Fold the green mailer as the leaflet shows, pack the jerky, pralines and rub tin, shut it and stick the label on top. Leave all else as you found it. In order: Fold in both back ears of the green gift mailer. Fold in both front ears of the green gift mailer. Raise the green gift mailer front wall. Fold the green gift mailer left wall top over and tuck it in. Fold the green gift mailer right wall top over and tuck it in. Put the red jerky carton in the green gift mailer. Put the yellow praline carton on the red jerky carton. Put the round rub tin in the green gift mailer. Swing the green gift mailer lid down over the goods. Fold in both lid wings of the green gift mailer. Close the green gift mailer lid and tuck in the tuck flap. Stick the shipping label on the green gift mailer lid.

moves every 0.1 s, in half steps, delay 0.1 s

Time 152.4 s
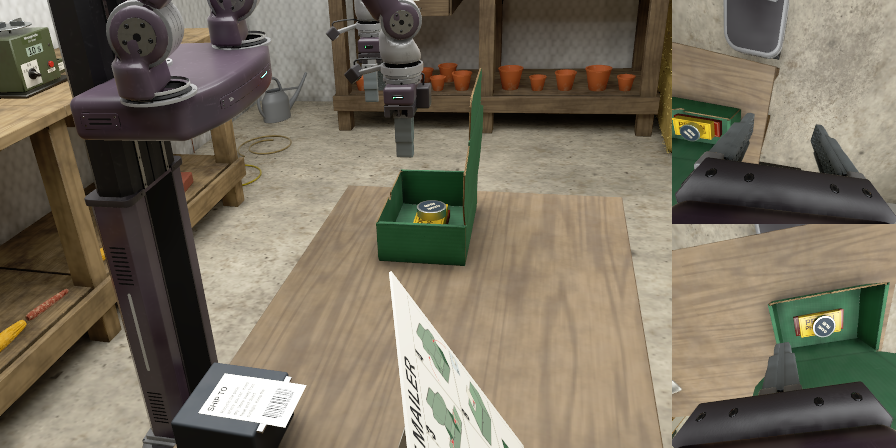C526 R520607530500600500525500597000e475495531 L512605623500600500526500597080e490482623

R526466504500500489500 L530506478500500500460
R552432506500500478500 L561512455500500500460
R558410506500500474500 L575514442500502500460
R547408506500502474500 L575512442
R543404506500502472500 L567510447499500497460
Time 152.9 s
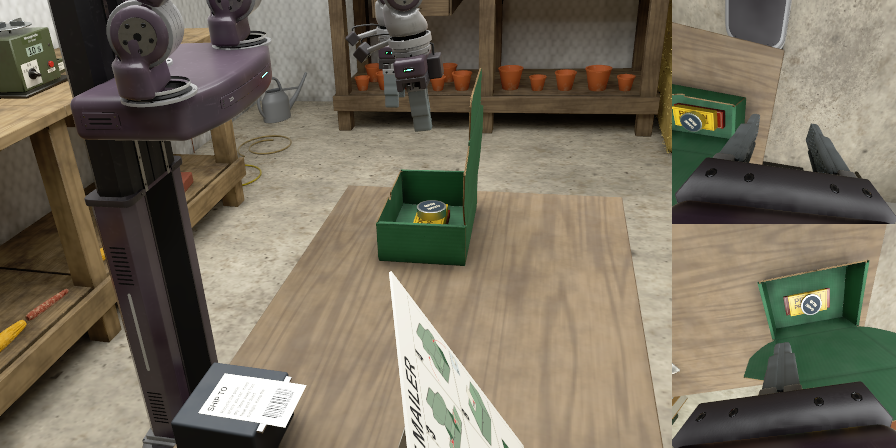C526 R530594532514599500525497597000e471490532 L524608614499600500527500596051e495486618

R543406504500500474500 L554508457499500497461
R557420497500500478500 L541506469
R575444489500500485500 L530504478
R581486481 L516502487
R573520480
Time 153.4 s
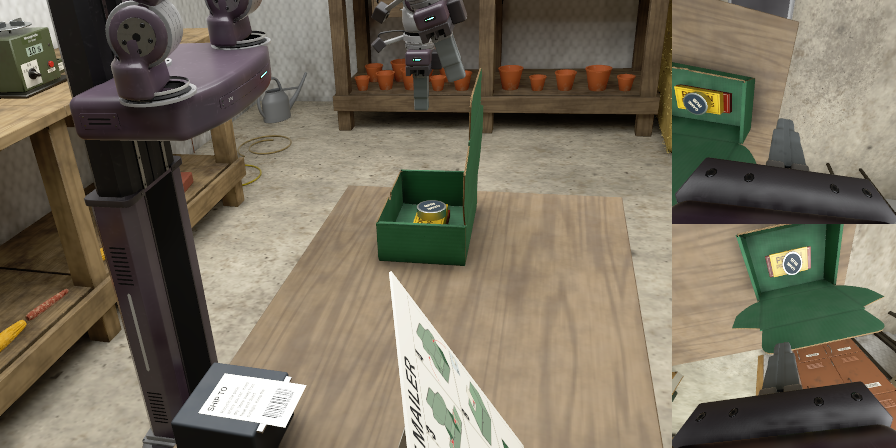C526 R545575531532595500524492597000e465484532 L536610606500600500527500596000e501493613

R538534487
R498532499
R468526509 L496498500
R454522514499500497500 L496498500
R437520518
